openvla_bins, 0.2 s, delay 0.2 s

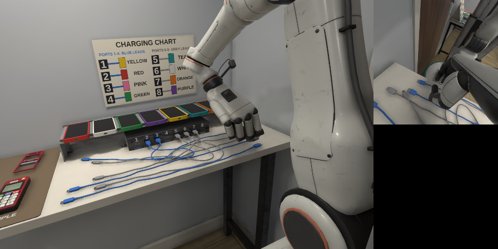R 195 43 688, 30 80 52, 46 35 -81, 3, tips 25 49 155, 25 85 157, 9 61 105, -14 57 94, -31 55 85. Base. Camera 343, -7 -93 -36

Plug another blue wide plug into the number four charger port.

129 129 129 129 129 128 6 128 128 128 128 128 128 128 128 128 128 128 128 128 128 128 128 128 128
